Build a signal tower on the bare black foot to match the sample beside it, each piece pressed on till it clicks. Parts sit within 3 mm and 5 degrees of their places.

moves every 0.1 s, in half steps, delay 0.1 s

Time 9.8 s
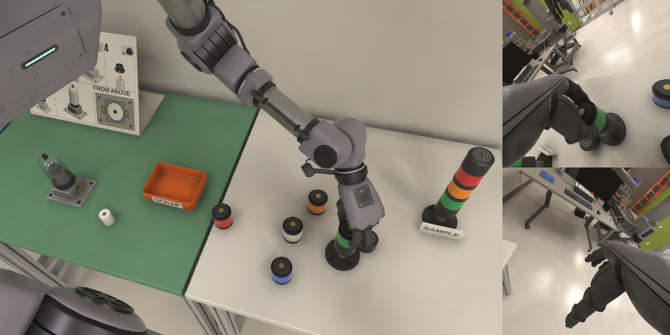C554 R551666242500600500576500435096t515488623i526605624m505606625r484606622l460602603e456586266 L540695347500600500466499594041t515482624i523426625m505426625r488457556l472460551e471611406

L500510500
L500512500
L500516500t502472492i499513497m500513496
L500500500t502470492i499514498
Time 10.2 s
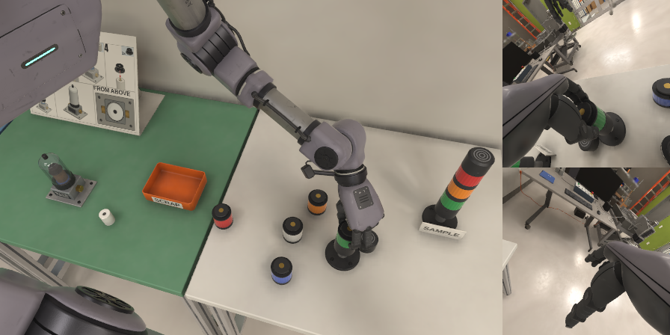C554 R551666243500600500576500435096t515488623i526605624m505606625r484606622l460602603e456585266 L540695347500600500466500594041t515483624i523427625m505428624r488457556l472460551e471611405

L499498501i499514497m500513496
Li499515497m500514496
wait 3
L500498500
L500496500
hold
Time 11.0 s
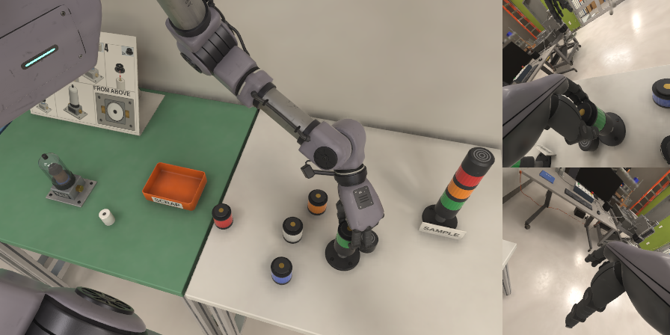C554 R551666242500600500576500435096t515488623i526605624m505606625r484606622l460602603e456586266 L540695347500600500466500594045t515485625i523425626m505425625r488457556l472460551e471611406

Lt503472493i499514497
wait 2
L500498500t501486498i499507499m500507498
L500500500t499500500i500501500m500501500
Lt500501500i500499500m500499500
L499502501
Lt500500499i500499500m500499500
Li500499500m500499500
Lt500504500i500495500m500495500
Lt500506501i501491500m500491500r500502505l500501504
Lt500508501i501490500m500489500r500503506l501502505
Lt500508500i501490500m500490500r500502508l501502506
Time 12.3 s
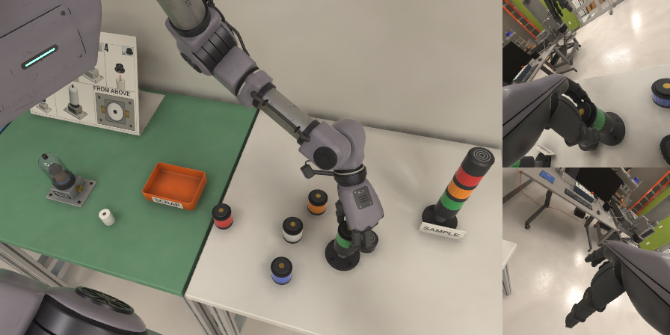C554 R551666242500600500576500435096t515488623i526605624m505606625r484606622l460602603e456586266 L539695347500600500466499594060t515491625i524416626m505416625r489459560l473461554e471611406

Lt500506500m500493500l500501504
Lr500500504l500500503
L500490500
L501472501
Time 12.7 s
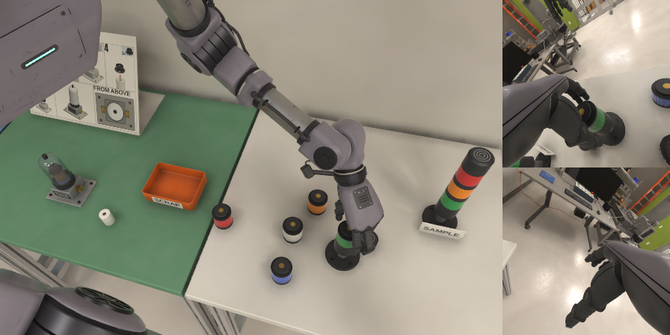C554 R551666242500600500576500435096t515488623i526605624m505606625r484606622l460602603e456586266 L539694347500600500466500594072t515497625i524410626m505410625r489460565l473462559e470611406

L499456511
L495442521
L487444539
L479456563
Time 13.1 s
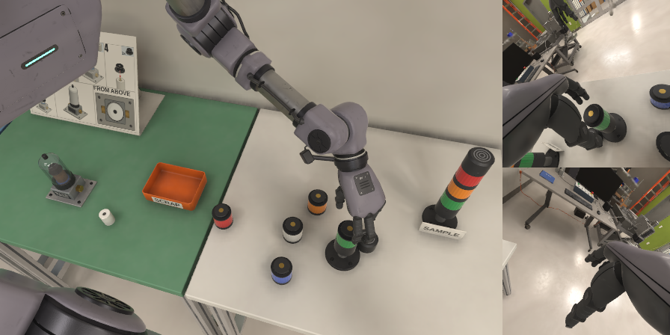C554 R551666242500600500576500435096t515488623i526605624m505606625r484606622l460602603e456586266 L538683351500600501466499594072t515497625i524410626m505410625r489460566l473462559e471603418

L472476579
L470498586499502501500
L474520581
L475540577
